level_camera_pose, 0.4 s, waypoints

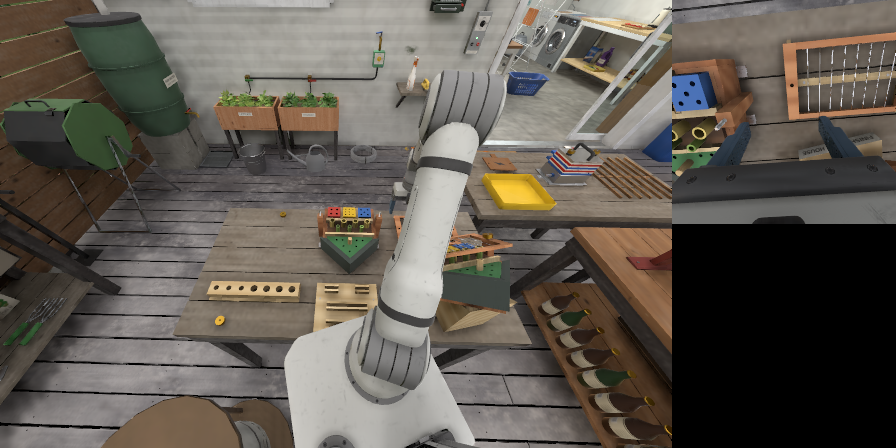R 259 624 597, -1 100 0, 100 1 -3, 83. Base. Head -17 50. Camera 789, 0 76 65, 100 0 0
R565656399499600500600501497083 B500500500 E500500

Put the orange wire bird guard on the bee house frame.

R598681405500600500600500497083
